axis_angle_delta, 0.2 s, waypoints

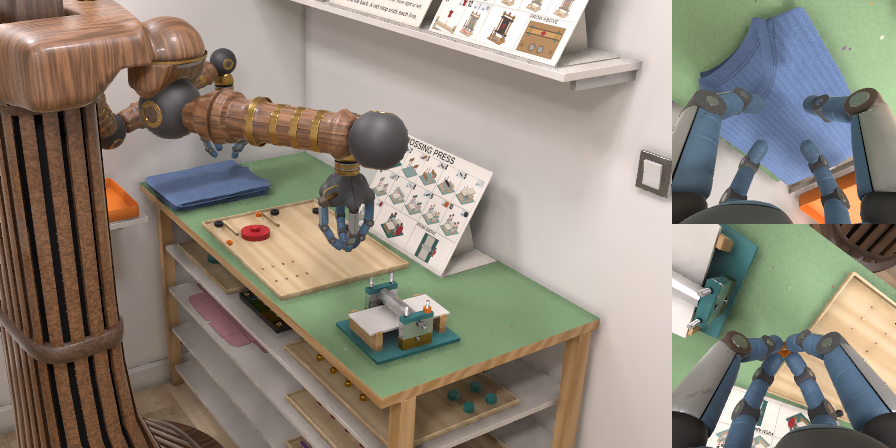R 496 -301 158, 1 1 -100, 39 92 1, 13, tips 0 -16 179, 16 0 179, 0 17 179, -16 0 179. L 666 508 138, 0 0 -100, 0 -100 0, 70, tips 0 45 179, 45 0 179, 0 -45 179, -45 0 179. Base. Camera -706 -1750 1030, 58 71 -40, 78 -62 1

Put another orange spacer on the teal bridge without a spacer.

right position: -0.9 -5.5 0.1; rotation: -0.77 0.60 -0.23 0.4; gripper: 0.0; thumb: 0.0 0.3 -0.1; index: -0.4 0.1 -0.2; middle: 0.0 -0.5 -0.2; ring: 0.4 0.0 -0.2
left position: -0.1 -0.1 -0.1; gripper: 7.0; thumb: 0.0 0.0 0.0; index: 0.0 0.0 0.0; middle: 0.0 0.0 0.0; ring: 0.0 0.0 0.0
base: 0.0 0.0 0.0
